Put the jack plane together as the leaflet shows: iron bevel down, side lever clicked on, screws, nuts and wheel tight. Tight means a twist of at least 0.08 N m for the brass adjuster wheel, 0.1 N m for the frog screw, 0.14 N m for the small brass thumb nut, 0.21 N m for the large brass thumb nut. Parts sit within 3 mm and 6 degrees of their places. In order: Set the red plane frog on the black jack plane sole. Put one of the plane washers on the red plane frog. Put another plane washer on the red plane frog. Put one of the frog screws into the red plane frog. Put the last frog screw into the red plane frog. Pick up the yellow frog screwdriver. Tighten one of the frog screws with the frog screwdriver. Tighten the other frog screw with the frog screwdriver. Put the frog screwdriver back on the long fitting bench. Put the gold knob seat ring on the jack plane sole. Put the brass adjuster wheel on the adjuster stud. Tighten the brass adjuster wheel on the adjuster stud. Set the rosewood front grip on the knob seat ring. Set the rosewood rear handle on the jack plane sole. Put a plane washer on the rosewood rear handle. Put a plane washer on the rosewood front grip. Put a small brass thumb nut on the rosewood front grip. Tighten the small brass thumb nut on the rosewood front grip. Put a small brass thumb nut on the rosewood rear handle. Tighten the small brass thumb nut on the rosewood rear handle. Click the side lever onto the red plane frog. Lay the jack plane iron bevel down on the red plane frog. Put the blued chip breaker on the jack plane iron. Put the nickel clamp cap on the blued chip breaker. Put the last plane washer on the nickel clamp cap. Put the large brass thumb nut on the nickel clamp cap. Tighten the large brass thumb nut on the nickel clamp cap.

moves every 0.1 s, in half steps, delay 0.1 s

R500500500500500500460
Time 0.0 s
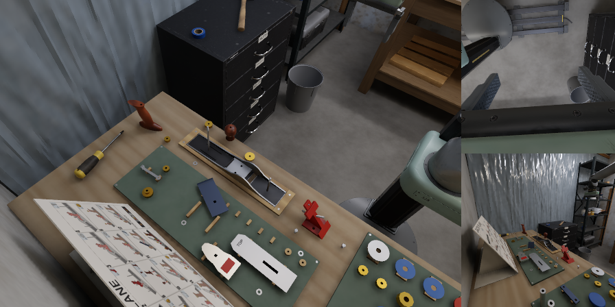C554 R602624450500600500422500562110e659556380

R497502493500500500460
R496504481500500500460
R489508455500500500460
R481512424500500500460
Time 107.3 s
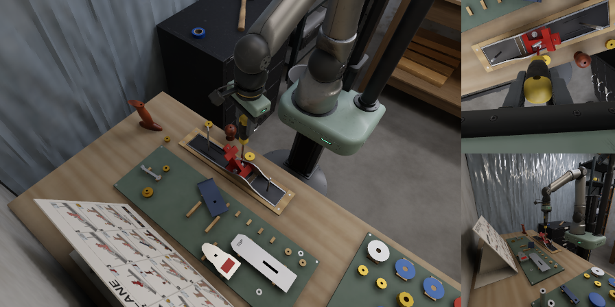C554 R516653382500600500432500573031e574555440

R500500498500396500500
R500500498500398502500
R500500498500398502500
R502500498502396500500
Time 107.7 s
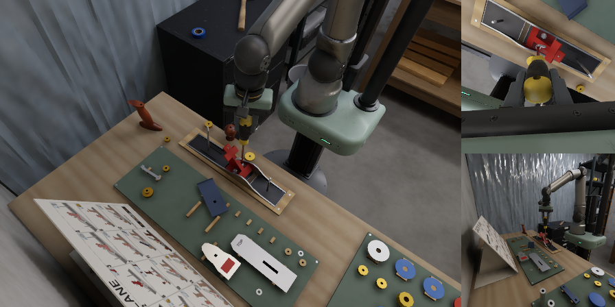C554 R516654382500600499400500502031e574555439

R502500498502396500500
R502500500500396500500
R502500502500404500500
R500504500500442502500
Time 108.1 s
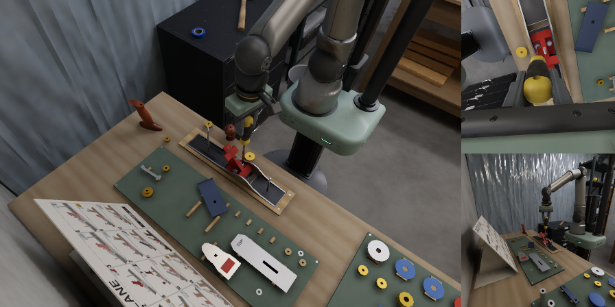C554 R516654382500600500429500430031e573555439

R500506500500480502500
R498504502
R495504505
R493504505
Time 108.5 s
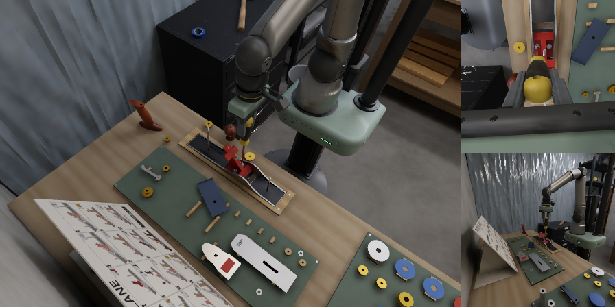C554 R516654382500600500442499418031e574555439

R493504505
R493502505
hold
R500504502
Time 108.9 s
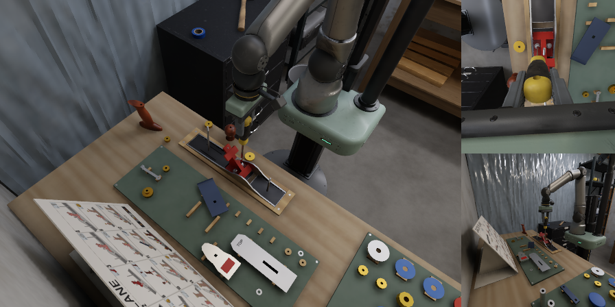C554 R515654382501600499442499419031e573555439

R504506499502500502500
R505506497
hold
hold
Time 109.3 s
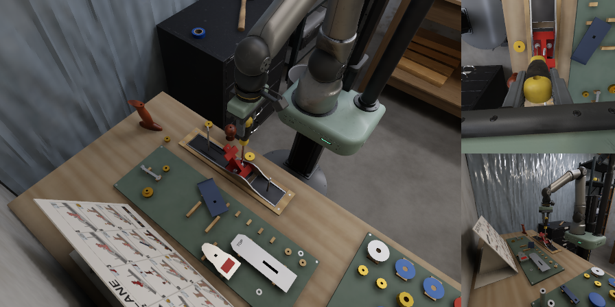C554 R516655382499600500442499418031e573555439

hold
R500502500500546500500
R500500500498592500500
R500500500498606500500
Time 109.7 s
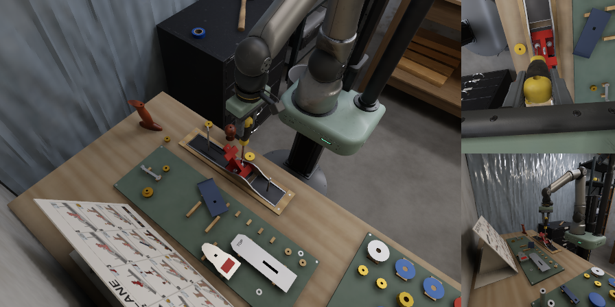C554 R516655382499600500424499434031e573555439

R500500500498606498500
R500500500498606498500
R500502500498606500500
R500502500498606500500
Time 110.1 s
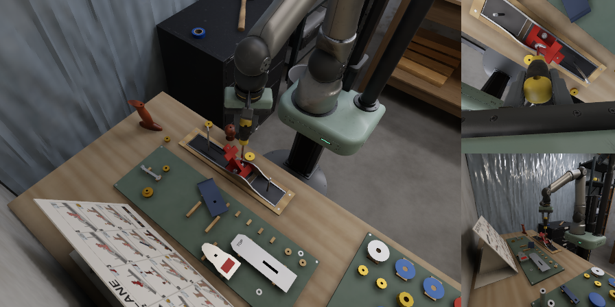C554 R516655382499600500401499511031e573555439

R500500498498606500500
R500500498498606500500
R500500498498606500500
R498500498498606500500
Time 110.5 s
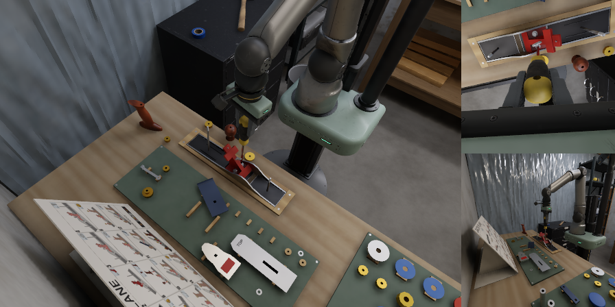C554 R516655382500600501440499580031e573555439

R498500498498604500500
R500500500498604502500
R500500500498606502500
R498500500498606502500
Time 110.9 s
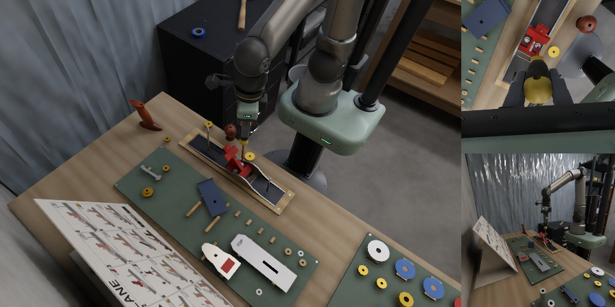C554 R516655382500600501517499599031e573555439

R498500498498596502500
R500494500498554502500
R500490500498504502500
R500492500500452502500
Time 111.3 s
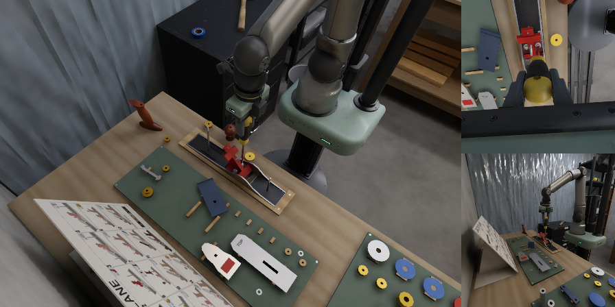C554 R516654382500600499565500576031e573555439

R500498500502412502500
R500500500502398500500
R500500500500396500500
R500502500500398500500
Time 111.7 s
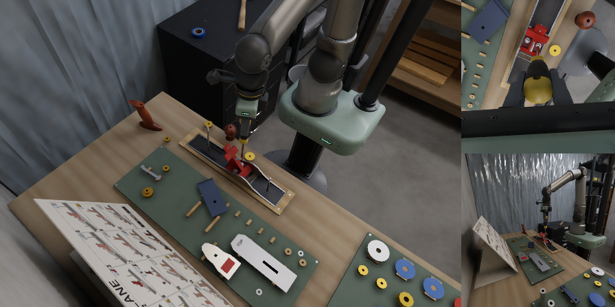C554 R516653382499600500505500600031e574555440

R500500500502398500500
R500500500502396500500
R500500500500396500500
R500500500500396500500
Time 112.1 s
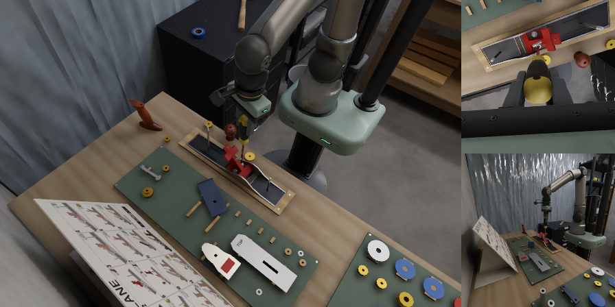C554 R516654382500600500432500573031e574555440

R498500500500396500500
R498502498500398500500
R500500498500398500500
R502500498500396502500
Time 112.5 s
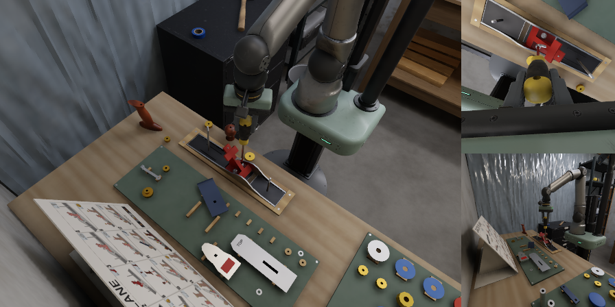C554 R516654382500600500400500502031e573555439

R502500498500396502500
R502500500502396500500
R502500500502404500500
R502502500500442500500
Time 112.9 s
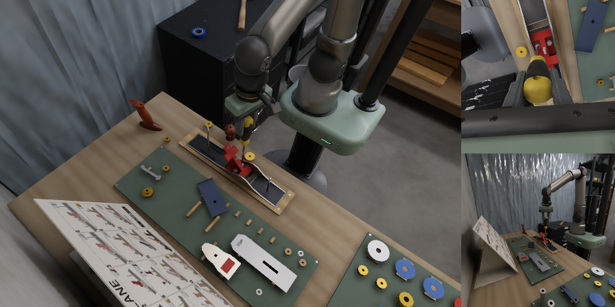C554 R516654382500600500429500430031e573555439

R500506500498480500500
R496504501
R493504503
R493504505
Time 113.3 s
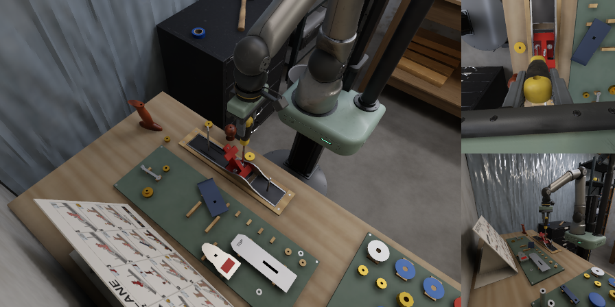C554 R516654382501600499442500419031e573555439

R493502505
R493502505
hold
R502504500
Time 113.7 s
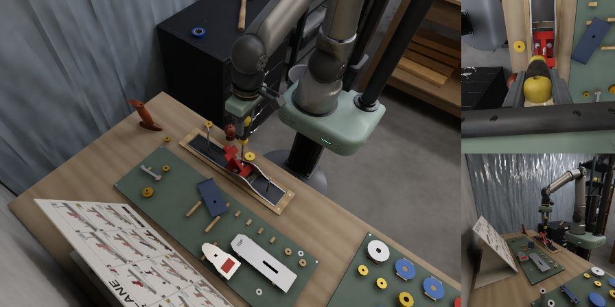C554 R515654383501600499442500419031e573555439

R505506497
R505504497502500502500
hold
hold
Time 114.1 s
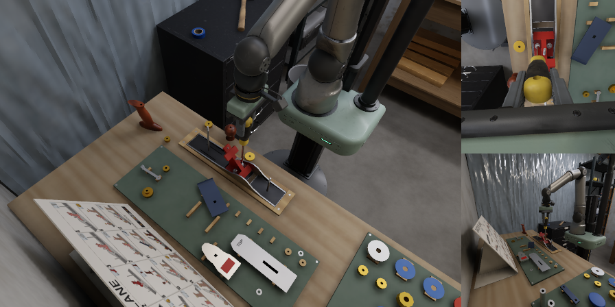C554 R516655382500600500442499419031e573555439

R500502500500546500500
R500500500500592500500
R500500500500606500500
R500500500500606500500
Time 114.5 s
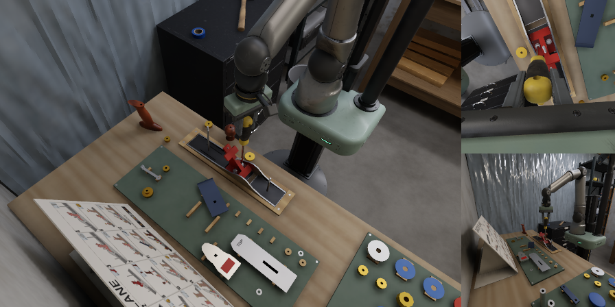C554 R516655382499600500412499452031e573555439

R500500500498604500500
R500500500498606500500
R500500500498606500500
R500500498498606500500
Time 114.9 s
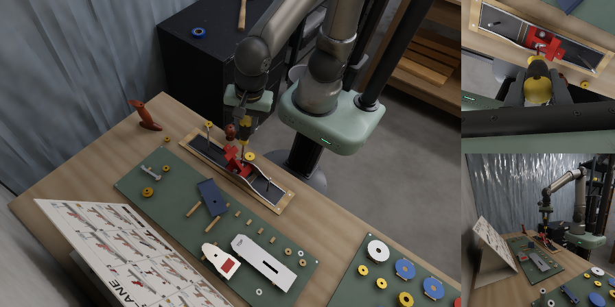C554 R516655382499600500405499531031e573555439

R500500498498606500500
R500500498498604500500
R500500498498604500500
R500500498498606502500
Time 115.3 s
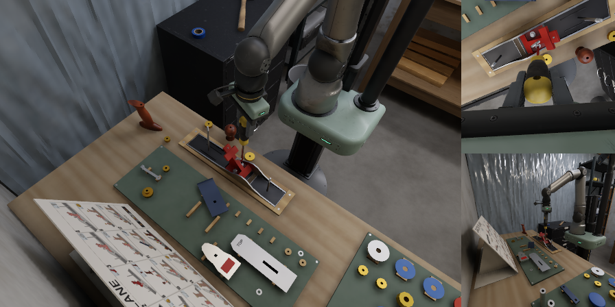C554 R516655382500600500457500590031e573555439

R500500498498606502500
R498500500498606502500
R498500500498606500500
R498500500498596502500
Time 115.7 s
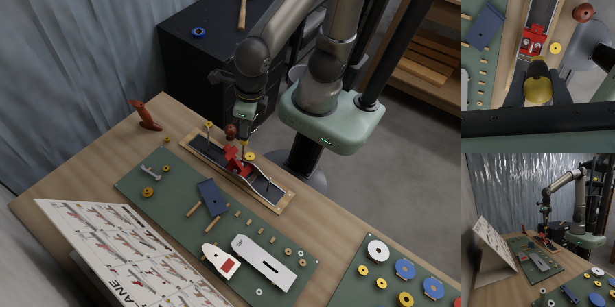C554 R516655382500600500537500593031e573555439

R500494500498554502500
R498490500500502502500
R500492500500450502500
R500498500500414500500
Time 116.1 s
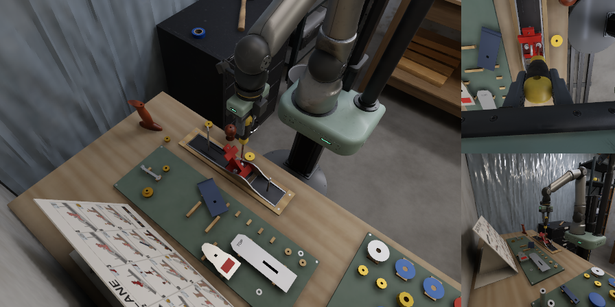C554 R516654382499600500558501581031e574555439

R500500500500400500500
R500502500502396500500
R500500502502396500500
R500500500500398500500
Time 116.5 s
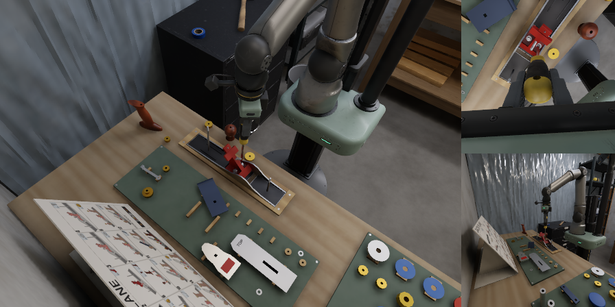C554 R516654382499600500485500599031e574555440

R500500500500396500500
R500500500502396500500
R500500500502396500500
R500500498500396500500
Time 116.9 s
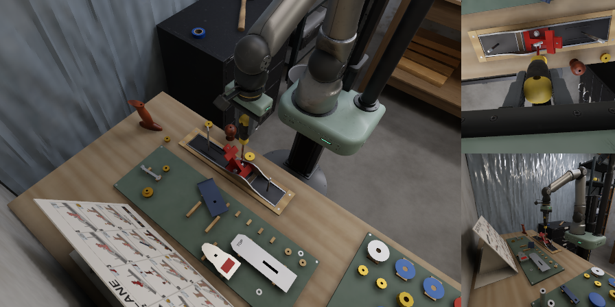C554 R516654382500600500419500558031e574555439

R500500498500396500500
R498500498500396500500
R500500498500396500500
R502500498500398502500
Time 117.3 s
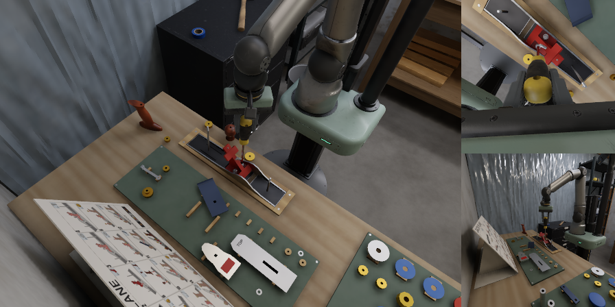C554 R516654382500600500402500482031e573555439

R502500500500398502500
R502502502500404500500
R500504500500440500500
R500506500500480500500
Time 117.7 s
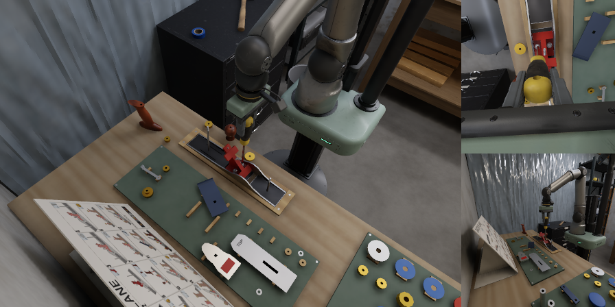C554 R516654382500600500439500421031e574555439

R498504502
R495504505
R493504505
R492504507
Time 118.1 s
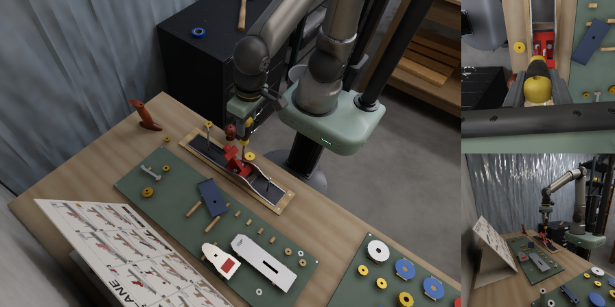C554 R516654382501600499442499419031e573555439

R492502507
hold
R500504498
R505506497
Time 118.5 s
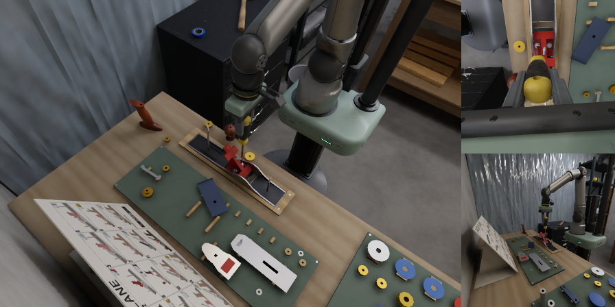C554 R515654383501600499442499419031e573555439

R505506497
hold
hold
R500502500500546500500
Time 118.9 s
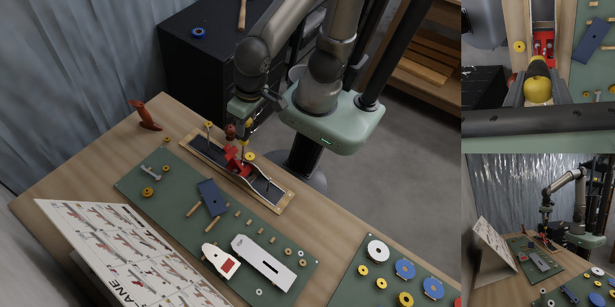C554 R515655382499600500442499419031e573555439

R500500500500592500500
R500500500498606500500
R500500500498606500500
R500500500498604500500
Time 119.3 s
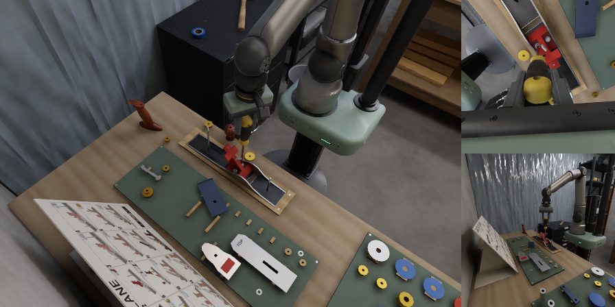C554 R516655382499600500404499471031e573555439

R500500500498604500500
R500500498498606500500
R500500498498606500500
R500500498498606500500
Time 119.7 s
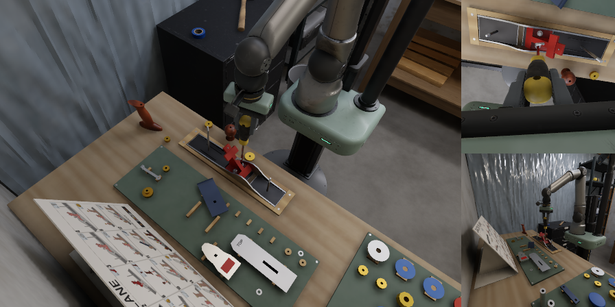C554 R516655382500600500413499549031e573555439

R500500498498606500500
R500500498498606500500
R500500498498606502500
R500500500498604502500
